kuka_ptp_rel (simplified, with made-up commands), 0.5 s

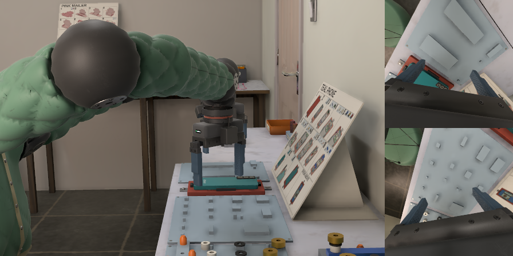R joints 115 17 -102 107 -68 80 -56, 631 126 928, 0 0 -100, 62 78 0, 110. L joints 127 82 -115 122 100 -97 -11, 579 491 910, 0 0 -100, 77 64 0, 110. Torso joints 448. Camera 857 -1072 1269, -23 96 -19, 97 23 -3

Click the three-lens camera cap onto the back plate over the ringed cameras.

R: PTP_REL {A1 -0.06, A2 0.03, A3 -0.02, A4 -0.06, A5 -0.01, A6 0.00, A7 -0.10}
L: PTP_REL {A1 1.35, A2 4.46, A3 2.30, A4 0.38, A5 0.13, A6 -4.59, A7 7.11}
